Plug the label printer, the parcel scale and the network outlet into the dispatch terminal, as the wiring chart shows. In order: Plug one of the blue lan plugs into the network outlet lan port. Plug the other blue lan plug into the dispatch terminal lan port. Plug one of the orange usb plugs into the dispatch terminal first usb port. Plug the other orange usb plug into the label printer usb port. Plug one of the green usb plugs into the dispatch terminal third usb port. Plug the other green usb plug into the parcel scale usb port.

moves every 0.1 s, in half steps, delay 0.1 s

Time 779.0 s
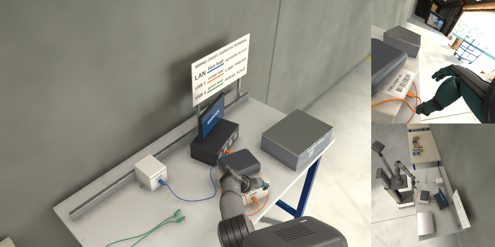C540 R552761455508595531598487514062t513504605i518576606m503580605e520692360

R380456396495534483500t500510500i500489500m500488500e459528434
R373470400493534487500t500504500i500495500m500488500
R370484405495536491500t500503500i500495500m500495500
R374500415495534494500t500503500m500495500
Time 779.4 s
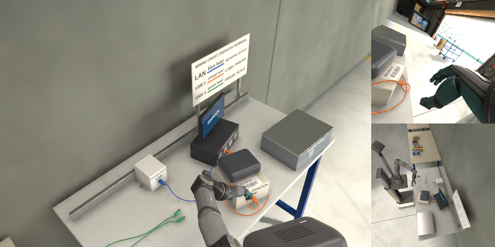C540 R534754439522594527597478497040t513513605i518566606m503566605e513697351

R381512427496534498500t500509498i500493499m500497499
R398524442497528506500t500501500i500499500m500498500
R415532458500524508500t500499500
R446526474500516508500t500497500
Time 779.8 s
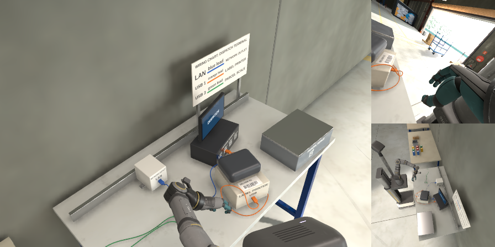C540 R516756428527594522595477480032t513518604i518561605m503563605e506702349

R469516487t500499500
hold
R497502500
hold
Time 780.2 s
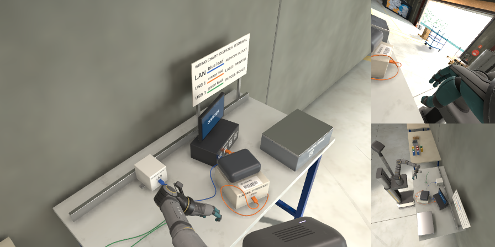C540 R511758425525594521595480475034t513516604i518563606m503563605e505704350

hold
B500496500
B500484499
B500472499
B500468499
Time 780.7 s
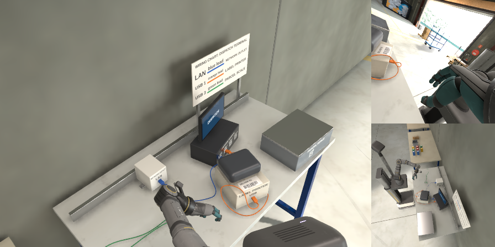C540 R513758427525594521595480475034t513516604i518563606m503563605e509704354

B500477499
B504489500
B516494500
B531491500
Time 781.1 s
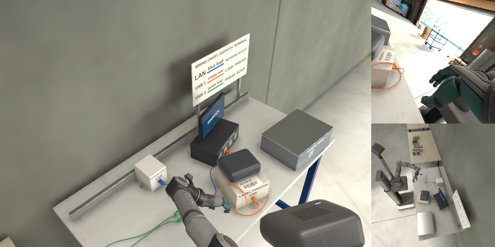C540 R520758434525595520595480475034t513516604i518563606m503563605e513704358

B544486500
B548484500
B543486500
B530490500
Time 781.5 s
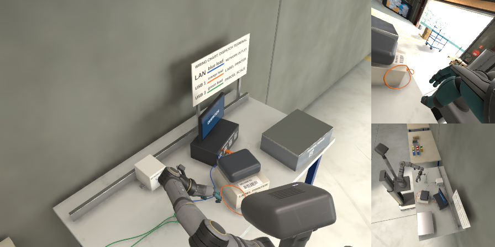C540 R510759450525595520595480475034t513516604i518563606m503563605e504704376

hold
hold
hold
hold
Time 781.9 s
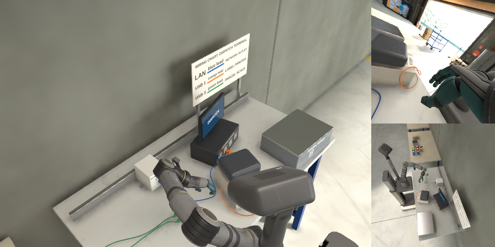C540 R508758455525595521595480475034t513516604i518563606m503563605e502704379

hold
hold
hold
R482518498501504507500
